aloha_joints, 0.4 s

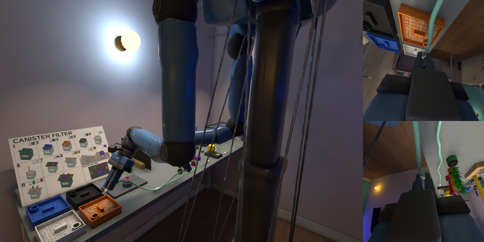R joints -41 -8 91 -23 -108 -45, 291 -142 871, -7 -55 -83, 99 -11 -1, 11. L joints -14 -10 102 -34 -99 -74, 361 273 920, 0 57 -82, -100 -8 -5, 10. Torso joints 830. Base. Camera -254 583 1294, 63 -76 -17, -77 -64 3
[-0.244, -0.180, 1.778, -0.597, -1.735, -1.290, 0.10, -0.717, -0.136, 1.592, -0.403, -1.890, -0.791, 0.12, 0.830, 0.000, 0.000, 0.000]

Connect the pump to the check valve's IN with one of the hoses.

[-0.279, -0.134, 1.854, -0.340, -1.803, -1.158, 0.00, -0.518, -0.362, 2.031, -0.263, -1.872, -0.970, 0.00, 0.830, 0.000, 0.000, 0.000]
